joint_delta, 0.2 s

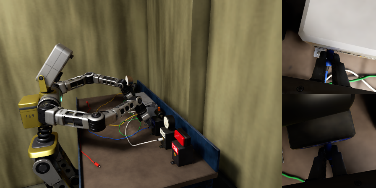R joints 84 35 -78 70 -112 75 -145, 644 -238 58, 43 0 -90, 0 -100 0, 12. L joints 99 26 -105 68 -96 64 -135, 645 168 58, 43 0 -90, 0 -100 0, 12. Torso joints 443. Base. Camera 253 -1379 699, 27 91 -33, 95 -30 -4

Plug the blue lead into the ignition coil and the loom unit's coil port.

R501500500502500502501488 L501502500503500501500488 B501500500
